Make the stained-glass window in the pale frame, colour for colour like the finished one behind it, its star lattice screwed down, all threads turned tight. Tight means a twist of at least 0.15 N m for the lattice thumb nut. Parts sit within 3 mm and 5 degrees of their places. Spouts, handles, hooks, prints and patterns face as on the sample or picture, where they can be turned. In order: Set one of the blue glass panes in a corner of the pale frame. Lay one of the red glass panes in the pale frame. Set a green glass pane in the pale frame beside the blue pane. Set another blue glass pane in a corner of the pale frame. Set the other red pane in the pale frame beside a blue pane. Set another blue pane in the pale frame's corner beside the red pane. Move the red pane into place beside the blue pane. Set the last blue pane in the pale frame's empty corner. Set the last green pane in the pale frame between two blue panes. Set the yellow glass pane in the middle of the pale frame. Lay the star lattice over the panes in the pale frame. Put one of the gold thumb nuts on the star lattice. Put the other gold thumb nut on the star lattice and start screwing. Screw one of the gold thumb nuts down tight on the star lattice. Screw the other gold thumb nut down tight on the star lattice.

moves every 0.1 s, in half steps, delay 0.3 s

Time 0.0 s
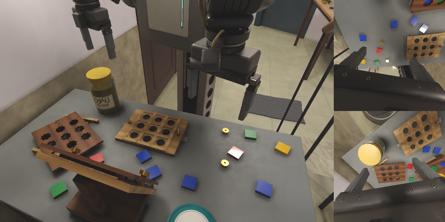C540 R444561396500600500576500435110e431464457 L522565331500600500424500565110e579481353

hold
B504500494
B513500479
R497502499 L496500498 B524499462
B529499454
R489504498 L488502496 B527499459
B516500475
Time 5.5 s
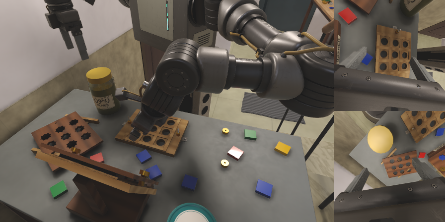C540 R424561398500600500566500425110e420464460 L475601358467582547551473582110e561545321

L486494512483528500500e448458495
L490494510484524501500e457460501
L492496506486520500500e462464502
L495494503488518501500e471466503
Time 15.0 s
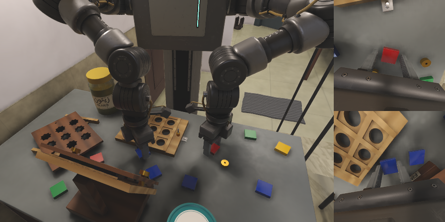C540 R474621346500600499547499412037e436518381 L531627351500600500568501574055e585529357

R468504566500580500500
R477512550502568499500
R486516532503550501500
R493514515500532500500
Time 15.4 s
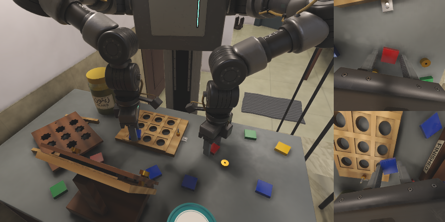C540 R467617360500600499496499400037e422514384 L531627351500600499568501574055e585529357

R499508506500514500500
hold
R500500500
hold
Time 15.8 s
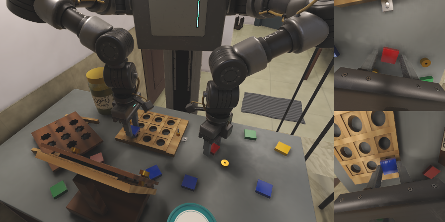C540 R464619366500600500464500407037e416518385 L531627351500600499568501574055e585529357

hold
R500506500
R501512502
R501516502
R500516500
R500514500
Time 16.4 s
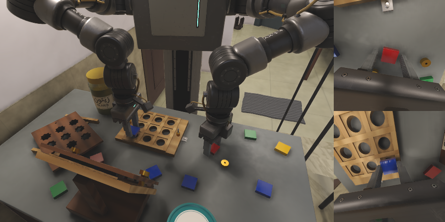C540 R464620366500600500464500407037e416518385 L531627351500600499568501574055e585529357

R500510500
R500504500
R500502500
hold
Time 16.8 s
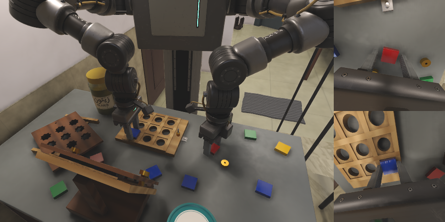C540 R465623366500600500464500407037e416521384 L531627351500600499568501574055e585529357

hold
R500500500
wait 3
R500500500500500500510 L500500500500500500460
R500500500500500500505 L500500500500500500460
L500500500500500500460
L500500500500500500460
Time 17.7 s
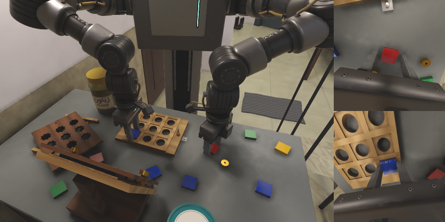C540 R465623366500600500464500407037e416521384 L531627351500600499568501574055e585529357

L500500500500500500490
L500500500500500500490
R500494500 L500492500500500500490
R500478500 L498476501
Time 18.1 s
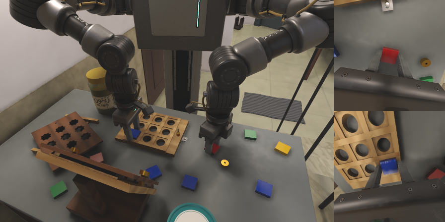C540 R465624366500600500464500407042e416521384 L531627351500600499568501574036e585529357

R500452500500502500500 L491454504500498500500
R494426499499504498500 L476434512500492500500
R485410496497506499500 L454430522500488500500
R469402487496510498500 L431444534502482499500
R451414478497512495500 L411464540502478499500e416468502
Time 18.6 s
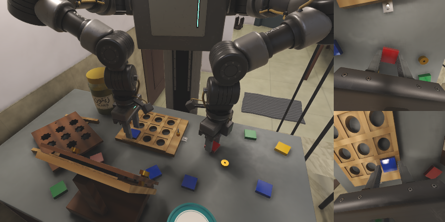C540 R465619366500600500464500407042e416518385 L531623351500600500567501574036e585526357

R426444466495514493500 L402482544500476500500e398468508
R410474455495516493500 L402496544500476500500e398482510
R407492443494518495500 L406508543500476500500e405506510
R413498434494520495500 L415518539500476500500e415520511
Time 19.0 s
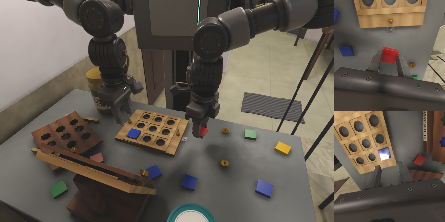C540 R459601363502600497458498409042e408506391 L518612357500600500558500581036e574519358

R419500425493520493500 L434528531500480500500
R425500420493520493500 L456534521501484502500
R427500417492520491500 L475532510501490502500
R431506414493520490500e500518493 L491526504
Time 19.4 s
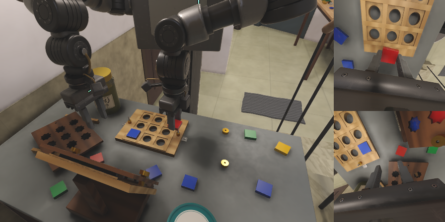C540 R441597352506600493447497415042e396506398 L499613366501600500543500590036e554518360

R433520415494520492500e510528483 L500514500
R444536422494518492500 L501504502498500501500
R453560435494518492500
R464574452495516493500
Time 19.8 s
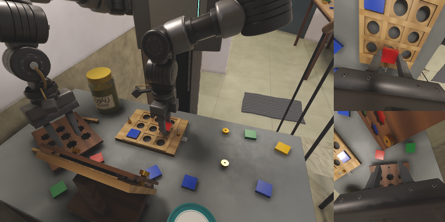C540 R426598336511599488435498424042e393510398 L493619369500600500536500593036e547524361

R479576470497512495500
R491564484495510496500
R500548493496508498500
R502530499
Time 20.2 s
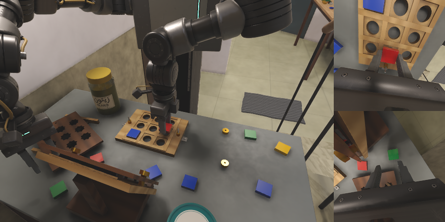C540 R415608323515597483426500432042e396521394 L493620369500600500536500593036e547525360

R503514501499502498500 L500500500
R500504500
hold
hold
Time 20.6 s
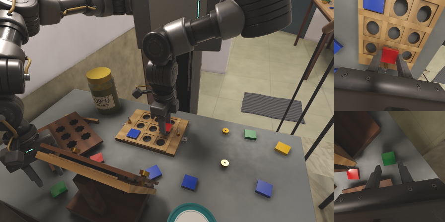C540 R414618320516597481423500436042e396528392 L493619369500600500536500593036e547524360

R505518497500500500514 L501506502
R507536493 L503512501
R507542493 L502516499
R502532496 L501514497
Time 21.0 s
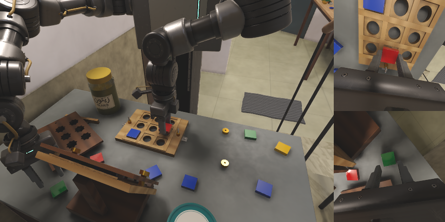C540 R414619320516597480423500437042e396529393 L493620369500600500536500593036e547525360

R501518502 L500512500
R498506501 L499510503
hold
R500500500
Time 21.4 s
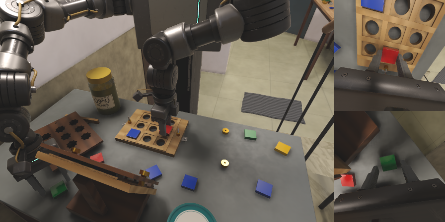C540 R415626319516597481423500437056e398534391 L493622368500600500536500593036e547527360

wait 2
R500500500500500500460 L502502499500500500510
R500500500500500500460 L502502499500500500505
R500500500500500500460
R500500500500500500460
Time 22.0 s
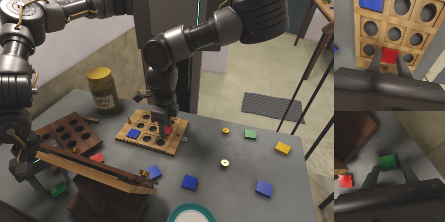C540 R415627319516597480423500437056e398535391 L493624369500600500536501593036e547528360

R500500500500500500490
R500500500500500500490
R500496500500500500490 L500496500
R500480500 L501484494
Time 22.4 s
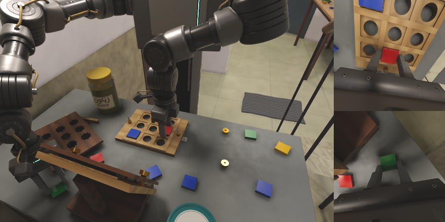C540 R415627319516597480423500437037e398535391 L493624369500600500536500593041e547528360

R494460499 L501470484
R474446494 L506466457
R456444496 L511472424500500500500
R474464523 L520488389e518484497
R512490552501498502500 L530508367e509494499
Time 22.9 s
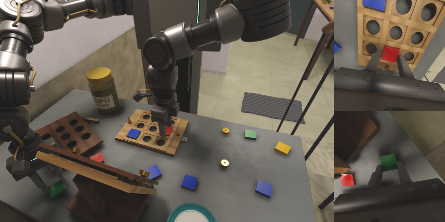C540 R415623319516597480423500437037e397532391 L493621368500600500536500593042e548526360

R551506569501494502500 L540528368
R574504575503488501500 L539536381
R581498582502484499500 L535514393
R578494587499482498500 L537496409
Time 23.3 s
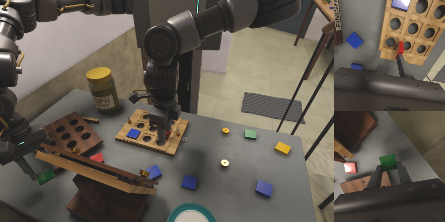C540 R410615325516597479423499437037e391526396 L494613351498600503536498593042e551520360

R579496589500478500500e486484515 L545498428
R579500582502476499500 L544504445497502499500
R585502577502474499500 L540510463
R590502574502474499500 L526512477
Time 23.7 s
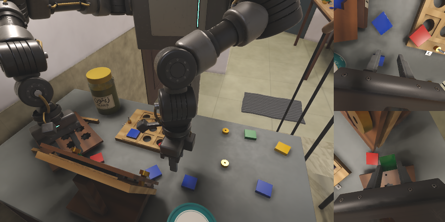C540 R426616340518597481429499429037e384524402 L502617329500600501536499593041e550524360

R596500565500474500500 L511508492
R600500552500474500500
R603500529502476499500
R603500509502478499500e575496450
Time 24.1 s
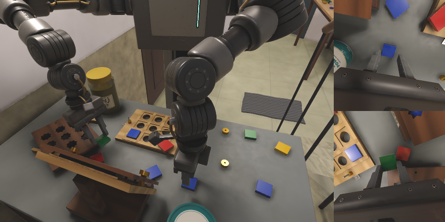C540 R442616356521597485443499418037e384522402 L509619321500600500537500593041e553526359

R593504497500482500500e577496454
R578506492500486500500
R550514495500492500500
R528516498
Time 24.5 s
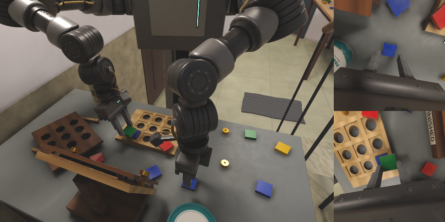C540 R463616363523597489457500410037e396522394 L510619321500600500537500593041e553526359

R510514500499498498500
L500500500
hold
hold
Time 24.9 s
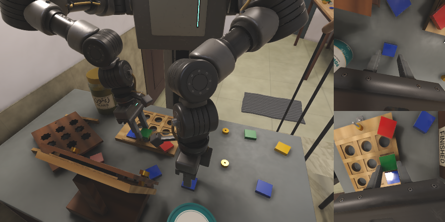C540 R474618362523597491463500407037e406524388 L510619321500600500537500593041e553526359

R500504500 L500520500500500500514
R500512500501500502500 L500538500
R500516500 L501544502
R500516500 L500534500
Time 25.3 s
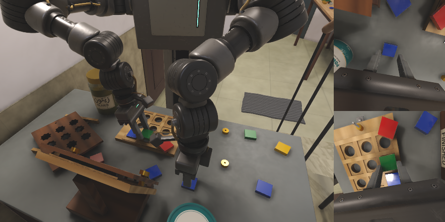C540 R475619362524597490464500407037e406524388 L510619321500600500537500593041e553526359

R500514500 L500518500
R499510503
hold
hold
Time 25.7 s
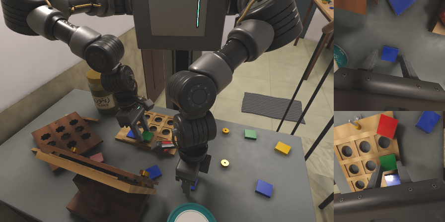C540 R475622362523597491464500407037e407526387 L510627320500600500537500593055e552531358

R500502500
hold
hold
R500500500
L500500500500498500500
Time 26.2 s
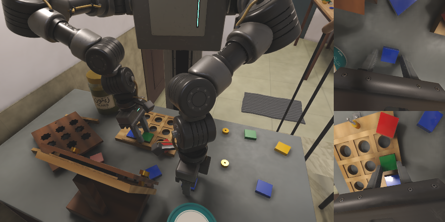C540 R475623362524597491464500407037e407527387 L510627321500600500537500593055e552532358

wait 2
R500500500500500500510 L500500500500500500460
R500500500500500500505 L500500500500500500460
L500500500500500500460
hold
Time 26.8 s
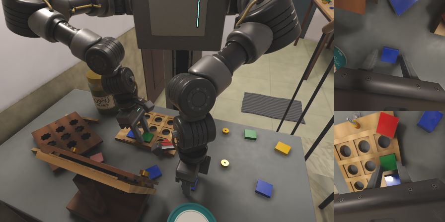C540 R475623362523597491464500407037e407527387 L510627321500600500536500593055e552532358

L499500503500500500460
L499500503500500500490
R500494500500502500500 L500500500500500500490
R500484500500508500500 L502500499500500500490
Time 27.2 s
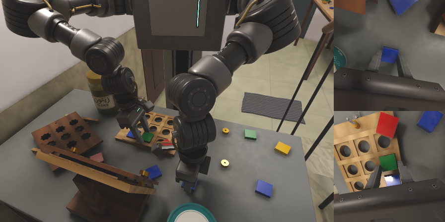C540 R474623362523597491464500407042e407527387 L510627321500600500536500593037e552532358

R496476498499518498500 L500500500
R492476496496532498500
R488482494495546496500
R484486494495556496500
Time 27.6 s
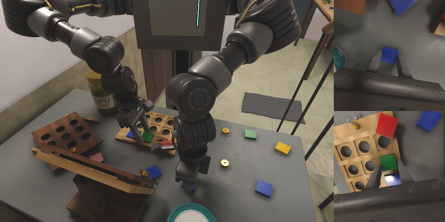C540 R474622362523597491462500407042e407526387 L510627321500600500536500593036e552532358

R481488494495562493500
R475490493495566493500
R473492492495568493500e495490503 L500492500
R471492493494572492500 L498474504
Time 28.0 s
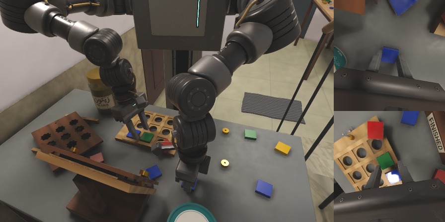C540 R472618361521596481437499422042e404525389 L510627321500600500536500593036e552532358

R471492493495576489500 L491456516
R469494494496580488500 L476448543
R468496493496580488500 L460454569
R469496494497582485500 L448470587
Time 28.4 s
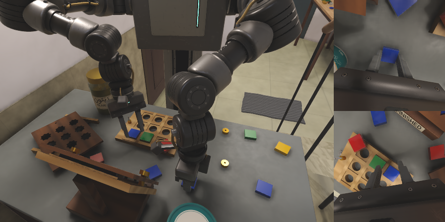C540 R467616360514594469408501460042e403524389 L510625321500600500536500593036e552531358

R468496496499584484500e515490494 L442486596
R468496496497586482500e515488494 L444496598
R468498496499586481500e514492495 L446502591
R469500497501586480500e515480497 L454506578
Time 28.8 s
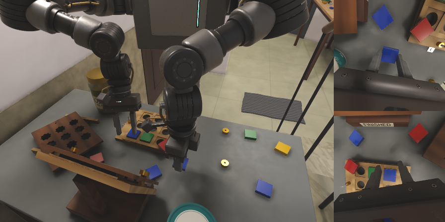C540 R461615358503592462402510515042e404524389 L503617333500600499536501593036e553524359

R467500498500586478500e510476500 L465510561
R470500499501584477500e499488503 L479514539
R470500499502584474500e486498507 L487516524
R472500498502580474500e480506509
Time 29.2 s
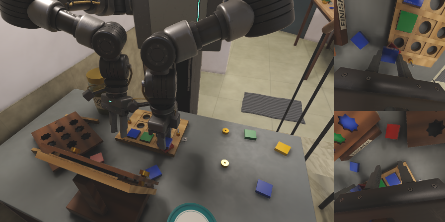C540 R454615358493593463429521568042e406521388 L492617351500600500536500593036e547524360

R473502499503580473500e472510512
R474502498503576473500
R474500498503576473500
R474500498505572472500
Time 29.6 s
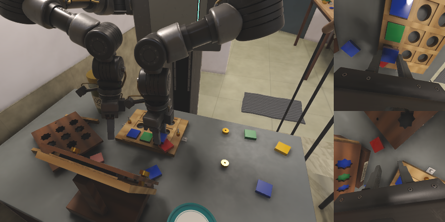C540 R448615357489595469483528594042e404520389 L489619357500600500536500593036e544526361

R475500495505568472500
R477500494506564474500
R477500494505560475500
R477500492505556475500e462512526
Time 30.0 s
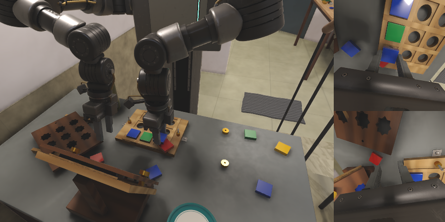C540 R443615357493597477538524589042e397523393 L489619357500600500536500593036e544526361

R476500490504552478500
R476500483504544481500
R482500474503532483500
R497502453502518492500
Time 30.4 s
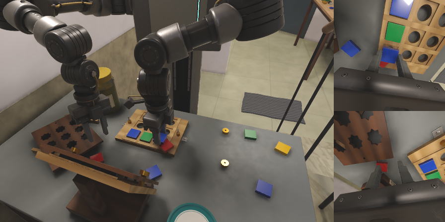C540 R438615355502598482575510565042e388526398 L489619357500600500536500593036e544526361

R511504446
R518510456500500500500
R513510474
R506506491
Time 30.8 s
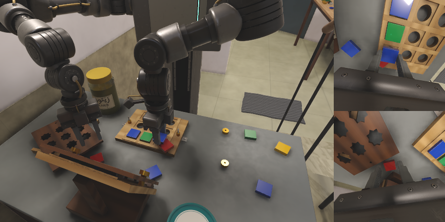C540 R434615350509598483589500545042e385528400 L488619357500600500536500593036e544526361

hold
hold
hold
R502514496500500500514 L500506500
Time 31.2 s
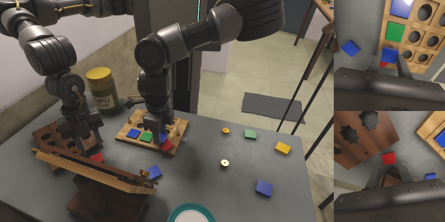C540 R437617343509598483589499545042e390530396 L489619357500600500536500593036e545526361

R504530495 L500512500
R502540496 L500516500
R501540497 L500522500
R499534498e503516498 L500528500
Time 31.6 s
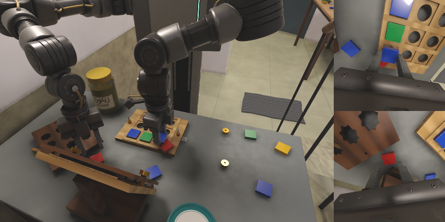C540 R437618343509598483589500545042e390530396 L489620357500600500536500593036e544527361

R499526498e504508495 L500530500e503514498
R499514496
hold
hold
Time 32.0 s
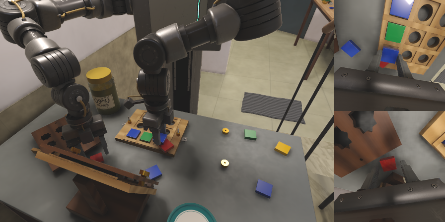C540 R437625343509598483589500545056e392535395 L489620357501600499536501593036e544527361

hold
hold
hold
R498504494
R499504491
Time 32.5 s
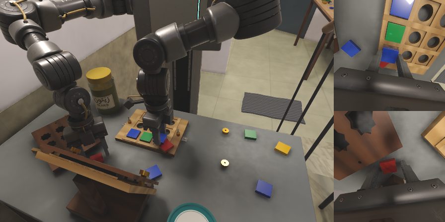C540 R437627343509598483589500545056e392536395 L488620357501600498536501593036e543526362

hold
hold
hold
R498504497500500500460
R498504497500500500460
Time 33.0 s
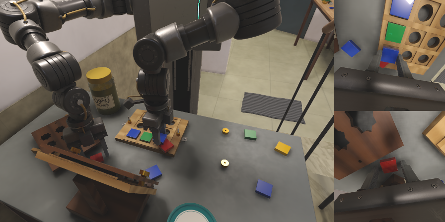C540 R437627343509598483589500545056e392536395 L488620357501600498536501593036e543526362

R499504496500500500460
R499502496500500500460
R499502496500500500490
R499502496500500500490
R501496497503498501490 L502528499
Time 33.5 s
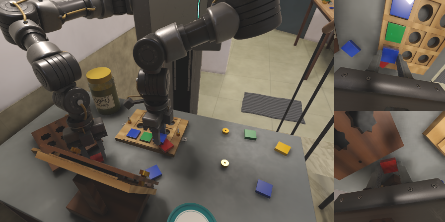C540 R437627343509598483589500545037e392536395 L488620357501600498536501593036e543526362

R502480499503496501500 L503518501
R509464506500488500500 L503512501
R527452528500478500500
R547454550500468500500 L501512502501500502500
R560466565500464500500
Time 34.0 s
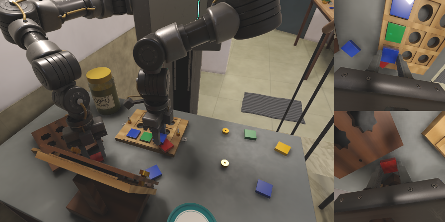C540 R437625343509598483589500546037e392535395 L488620357501600499536501593036e543526361

R569482574502464499500e509482496
R572494576502466499500e519488489
R572500576503466501500
R569504574500464500500
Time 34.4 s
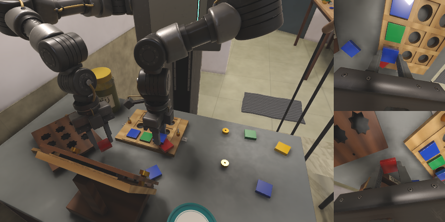C540 R445617351512598484578501563037e391529396 L488620357500600499536501593036e544526361

R562506569500464500500
R553508558502464499500
R541510545503468501500
R527514528502472499500
